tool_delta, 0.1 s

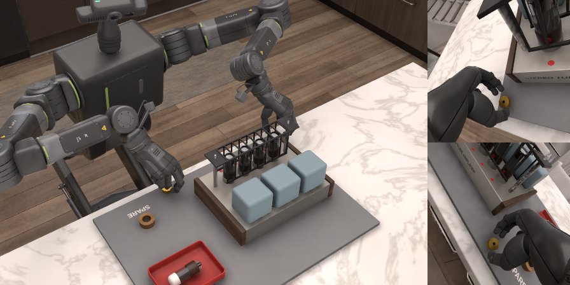R -131 1034 974, 0 100 0, 90 0 -44, 35, tips 15 22 124, 23 72 125, 7 72 125, -10 40 66, -22 39 60. L 178 1034 1178, 0 100 0, -94 0 35, 35, tips 15 -22 125, 23 -72 125, 6 -72 125, -10 -40 66, -21 -39 59. Base. Camera 1076, 0 67 74, 100 1 0

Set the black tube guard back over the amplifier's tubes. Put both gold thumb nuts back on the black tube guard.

R500500511500500500499t500500500i500499500m500499500r500500500l501500500 L500500511500500500499t500498500i500501500m500501500r500500500l500500499 B500500500
